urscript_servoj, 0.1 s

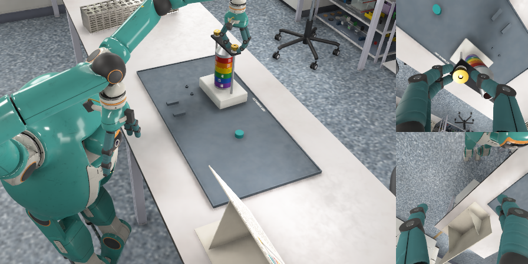R joints -13 146 62 97 -36 99 141, 319 -191 367, 0 0 -100, 1 100 0, 126, tips 0 -75 146, 12 74 147, -12 74 147. L joints 132 97 -109 70 -72 105 169, 413 556 278, 0 0 -100, -99 15 0, 32, tips 0 25 146, 12 -24 146, -12 -24 146. Torso joints 473. Base. Camera 750 -881 1108, -24 72 -65, 95 32 1
servoj([-0.2212, 2.5467, 1.0863, 1.6952, -0.6261, 1.7349, 2.4597]) # right
rq_move(0) # right
set_thumb([0.000, -0.075, 0.146]) # right
set_index([0.012, 0.074, 0.147]) # right
set_middle([-0.012, 0.074, 0.147]) # right
servoj([2.3093, 1.6851, -1.9012, 1.2264, -1.2495, 1.8410, 2.9485]) # left
rq_move(191) # left
set_thumb([0.000, 0.025, 0.146]) # left
set_index([0.012, -0.024, 0.146]) # left
set_middle([-0.012, -0.024, 0.146]) # left
set_torso([0.473])
set_base([0.000, 0.000, 0.0000])

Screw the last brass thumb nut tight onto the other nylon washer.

servoj([2.3022, 1.6797, -1.8974, 1.2141, -1.2500, 1.8404, 2.8976]) # left
rq_move(244) # left
set_thumb([0.000, 0.016, 0.146]) # left
set_index([0.012, -0.016, 0.146]) # left
set_middle([-0.012, -0.016, 0.146]) # left
